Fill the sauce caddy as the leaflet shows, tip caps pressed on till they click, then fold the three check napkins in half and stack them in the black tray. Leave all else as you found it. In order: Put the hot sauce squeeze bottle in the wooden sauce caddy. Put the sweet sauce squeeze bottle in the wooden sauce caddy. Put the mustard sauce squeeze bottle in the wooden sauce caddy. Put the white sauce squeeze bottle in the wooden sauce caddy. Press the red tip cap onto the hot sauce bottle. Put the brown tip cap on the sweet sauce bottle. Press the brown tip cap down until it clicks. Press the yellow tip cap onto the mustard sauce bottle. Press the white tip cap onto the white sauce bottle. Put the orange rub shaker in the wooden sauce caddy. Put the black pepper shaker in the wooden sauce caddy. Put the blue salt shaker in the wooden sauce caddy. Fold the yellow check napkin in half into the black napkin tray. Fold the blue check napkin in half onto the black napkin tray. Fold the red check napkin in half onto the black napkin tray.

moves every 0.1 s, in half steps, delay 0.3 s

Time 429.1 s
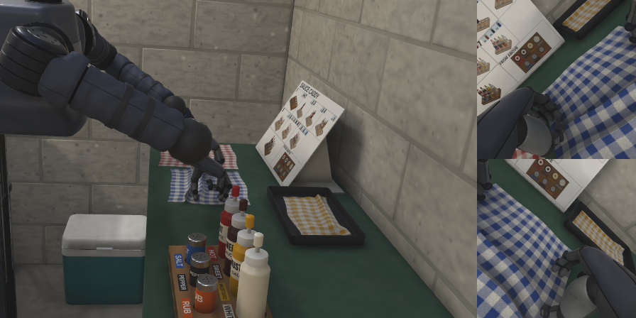C520 R497648594501600501597499523053t514512625i524580626m506580626r490540566l478539559e486583509 L492649646503600499400503498014t516458620i521431624m504427624r487428622l472427609e402572685

Li500498500
L496508502t499508502r500501500
Rt502502500 L496504502
L496498502
L499488502500500503500
Rm500501500 L502482501t500505501
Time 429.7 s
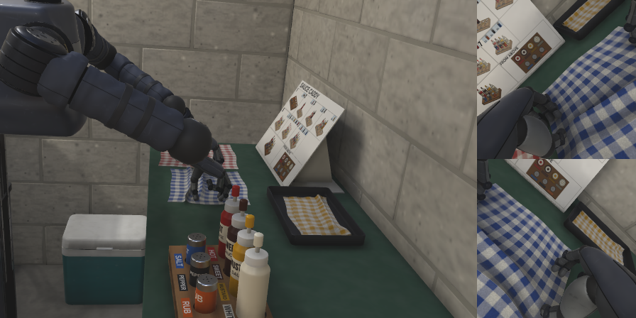C520 R496648594501600501597499524053t514512624i524580625m506580625r490540566l479539559e486583509 L492648646503600499400503498020t516463622i521429625m504427625r487433622l472430609e401572685

Rt503503501 L504482501t500508501i500496501m500497501r500495500l500496500
L504486501t500514501i500492501m500492501r500489500l500490500
Lt500516500i500491500m500491500r500489500l501489500
Lr500490500l501491500
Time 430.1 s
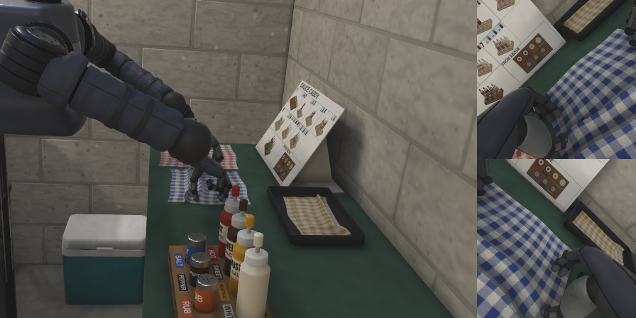C520 R496648594501600501597499524053t514512624i524580625m506580625r490540566l479539559e486583509 L491646646502600500400502498027t515470624i521428625m504428625r487433622l472430609e401570685

Rt503503500 L502500501t500506500l500495500
hold
Rt504503500
hold
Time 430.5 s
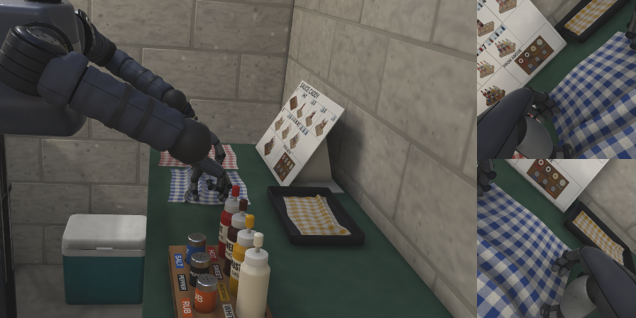C520 R496648594501600501597499524053t514512625i524580625m506581625r490540566l479539559e486583509 L491644646502600500400502498052t515487624i521419625m504419625r487420622l473418610e401569685

Rt504504500
hold
L503502502
Rm500499500
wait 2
Rt504504500 L507506498t500505500i500495500m500495500r500495500l500495500
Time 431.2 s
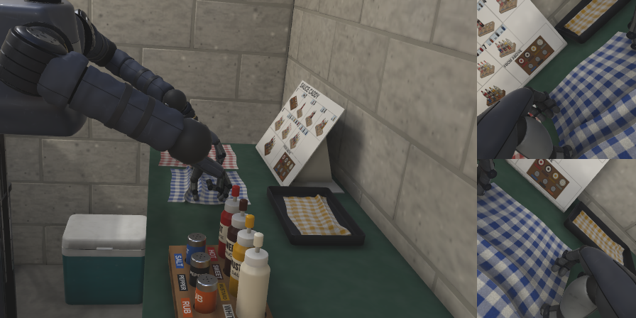C520 R496648594501600501597499524053t515513624i524580625m506581625r490540566l479539559e486583509 L492644646502600500400502498054t515488625i521419625m504419625r487418622l472417610e401569685

L511508496t500503500i500496500m500496500r500497500l500496500
L510512497t500506500i500494500m500494500r500494500l500495499
L506514499
Rt504505500 L504516501
L502516501
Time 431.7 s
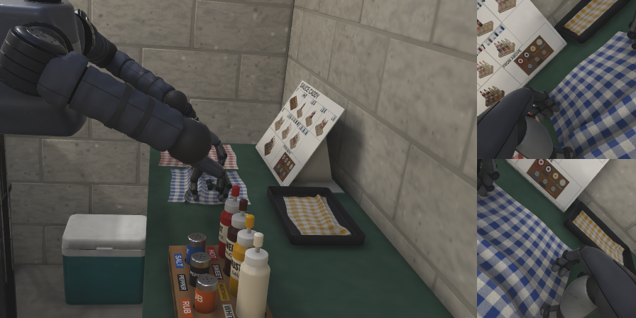C520 R496648594501600501597499524052t515513624i524580625m506580625r490540566l478539559e486583509 L493645646502600500400502498061t515491625i521415625m504416625r487415622l472412610e402571685

L502514501
L502512501
L502512501
Rt504505500 L499514502t501502500i500497500m500497500r500498500l500497499
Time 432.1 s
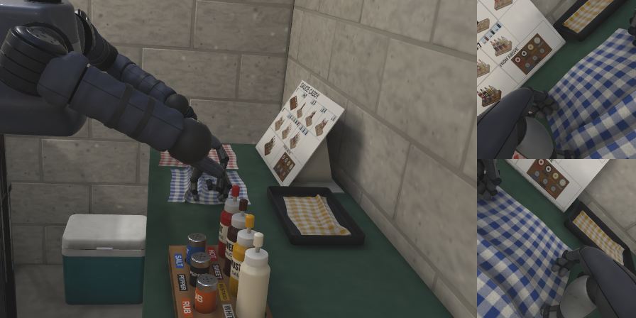C520 R496648594501600501597499524052t515513624i524580625m506580625r490540566l478539559e486583509 L493648645502600500400502498068t515495625i521412625m504412625r487411622l472410609e403573684

Lt501502500
L494514501t501504500i500496500m500496500r500496500l500497499
L492514501t502505500m500497500l500498499
L490514503t502507500i500498500m500497500r500497500l500498499
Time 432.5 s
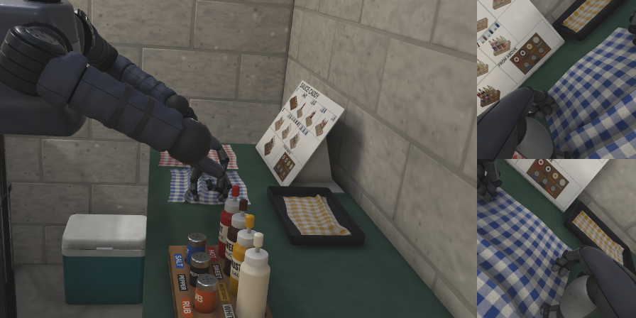C520 R496648594501600501597499524052t515513624i524580625m506580625r490540566l478539559e486583509 L494648645502600500400502498070t514496624i521410625m504411625r487410622l472408608e403573684

L490514503t502511499i500497500m500496500r500496500l500497498
L489514501t502512499i500498500m500498500r500498500
L489514501t503517498i500495500m500496500r500496500l500494497
L487514500i500498500m500499500r500499500l500496498
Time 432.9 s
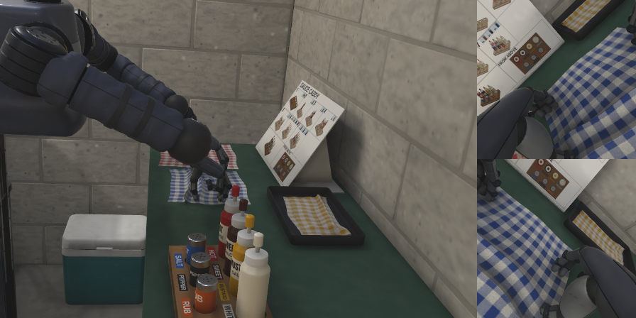C520 R496648594501600501597499524052t515513624i524580625m506580625r490540566l478539559e486583509 L493648645502600500400502498072t514494625i521407625m504407625r487406622l472407608e403573684

L487514500t503522496i500495500m500495500r500495500l499494497
Rm500501500 L489514501i500498500m500497500r500497499
Rt503505501 L492512501t502517494i500495500m500494500r500494499l499494497
L492510501t501507497i500498500m500496501r500497500l499494497
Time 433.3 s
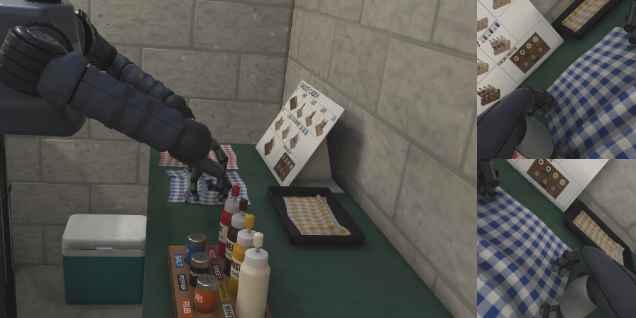C520 R496648594501600501597499524052t515513624i524580625m506580625r490540566l479539559e486583509 L492648645502600500400502498084t515502624i521402625m504403625r487403622l473406607e402572684

L493510502t500501499i500496499m500493501r500495500l500494497
Rm500499500 L494508501t498493503l499494497
Rt504504500 L497504500t498493504m500495501l499494497
L502498501t498494503
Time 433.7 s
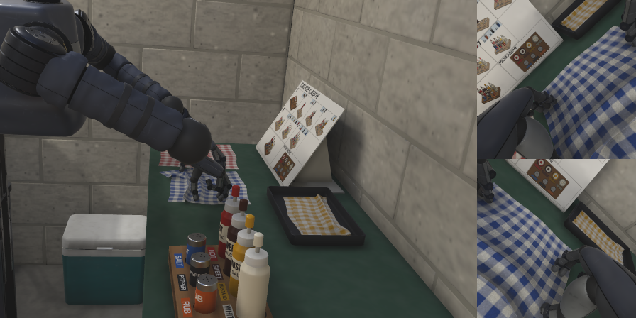C520 R496648594501600501597499524052t515514625i524580625m506581625r490540566l479539559e486583509 L490649645503600500400503498096t517520619i521397625m504396625r487397622l473402606e401572685

L503490502t499495502m501497500
Rt504504499 L503482502i500503501m501500500r500502500l500501500
L503478502t500498501i500501501m500504500r500501500l500501501
L505478504
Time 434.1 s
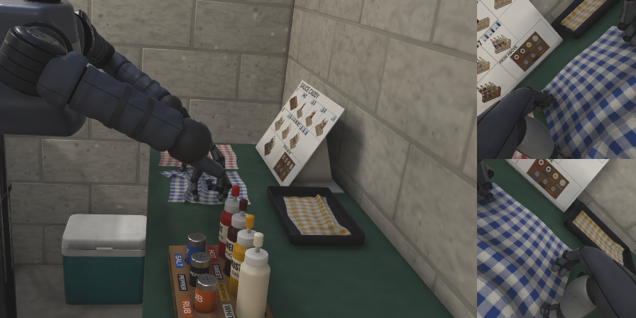C520 R496648594501600501597499524052t515513625i524580625m506580625r490540566l479539559e486583509 L489648645502600500400502498096t515513623i521395624m504391626r487394621l472396603e400571685

Lm500503500
hold
hold
L499500502t500494501i500502500m500503500r500504500l500501501
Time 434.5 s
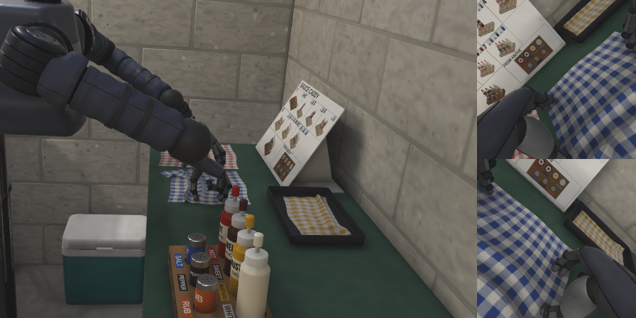C520 R496648594501600501597499524052t515513624i524580625m506580625r490540566l478539559e486583509 L490644645502600500400502498096t515511623i521397625m504395626r487395622l472397603e400568686

Rm500501500 L497498500t500489501i500510500m500511500r500509500l501507504
L496498502t500487501m500511500r500512500l501508504
Rt504506501 L496500502t500491500i500507498m500511499r500512500l501509504
L496502502i500508499m500511500r500512500l500509503
L497504500t500497498i500511500m500512500r500512500l500511502
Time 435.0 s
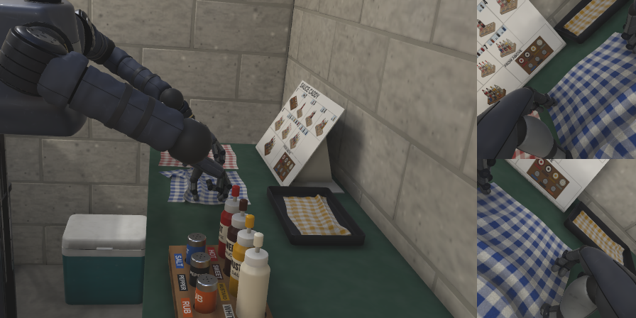C520 R496648594501600501597499524052t515513624i524580625m506580625r490540566l479539559e486583509 L489643645502600500400502498090t515506624i521403627m504399626r487400622l472399604e400567686

L497504500t500490499i500513500m500512500r500512500l500512501
L498506499t500488500i500512500m500512500r500512500l500512500
Rt504505500 Lt500488500i500512500m500512500r500512500l500511500
Lt500489500i500512500m500512500r500512500l500511500
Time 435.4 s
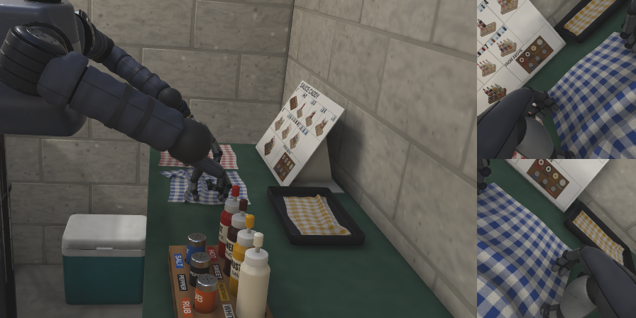C520 R496648594501600501597499524052t515513625i524580625m506581625r490540566l479539559e486583509 L488643645502600500400502498066t515496624i521415625m504415625r487416622l473413609e399566686

Rm500499500 Lt500490500i500505500m500510500r500505500l500510500
Rt504505499 Lt500490500i500505500m500505500r500505500l500505500
Lt500499500m500501500l500503500
Lt501488497i500511498m500505499
